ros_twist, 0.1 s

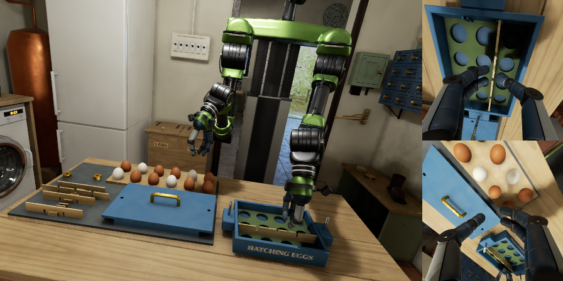R 468 -304 180, 11 -8 -99, -82 56 -14, 25, tips 0 -22 145, 12 20 146, -12 20 146. L 675 14 91, -10 -1 -99, 99 2 -10, 12, tips 0 15 145, 12 -14 147, -12 -14 147. Base. Camera 1276 -206 501, -95 -6 -32, -10 99 12

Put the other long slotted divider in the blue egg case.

right_twist: {linear: {x: 0.000, y: 0.000, z: 0.000}, angular: {x: 0.00, y: 0.00, z: 0.00}}
right_gripper: {position: 0.025}
right_thumb: {thumb_x: 0.000, thumb_y: 0.000, thumb_z: 0.000}
right_index: {index_x: 0.000, index_y: 0.000, index_z: 0.000}
right_middle: {middle_x: 0.000, middle_y: 0.000, middle_z: 0.000}
left_twist: {linear: {x: 0.003, y: -0.003, z: 0.098}, angular: {x: 0.00, y: 0.00, z: 0.00}}
left_gripper: {position: 0.013}
left_thumb: {thumb_x: 0.000, thumb_y: 0.000, thumb_z: 0.000}
left_index: {index_x: 0.000, index_y: 0.000, index_z: 0.000}
left_middle: {middle_x: 0.000, middle_y: 0.000, middle_z: 0.000}
cmd_vel: {linear: {x: 0.000, y: 0.000}, angular: {z: 0.00}}
